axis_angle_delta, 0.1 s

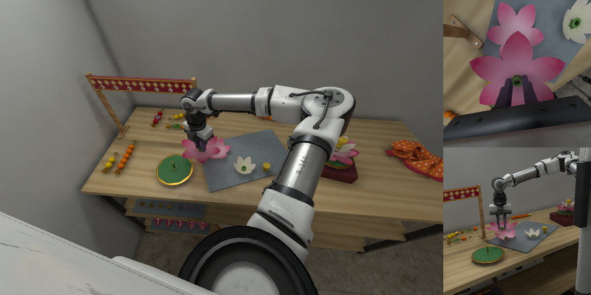R 654 245 120, 0 0 -100, -32 -95 0, 21. Base. Camera 243 23 661, 61 19 -77, 30 -95 0

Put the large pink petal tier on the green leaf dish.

position: -3.1 4.1 0.0; rotation: 0.15 0.03 0.99 2.0; gripper: 0.0
